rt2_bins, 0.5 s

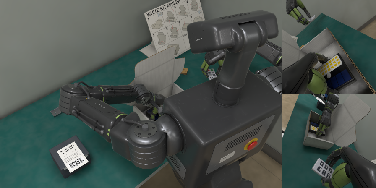R 400 -348 127, -1 1 -100, 34 94 0, 35, tips 15 17 124, 23 68 125, 5 66 126, -11 43 56, -22 42 51. L 369 -52 21, -2 -1 -100, -18 98 0, 86, tips 15 2 124, 23 -100 125, 6 -98 125, -10 -43 56, -22 -41 51. Base. Camera -295 423 989, 61 -34 -71, -49 -87 0

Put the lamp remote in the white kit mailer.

0 128 128 128 128 128 128 202 128 128 128 128 128 128 128 128 128 128 128 128 128 128 128 128 128 128 128 128 128 0 128 143 125 128 120 126 128 119 127 128 128 130 128 129 130 128 128 128
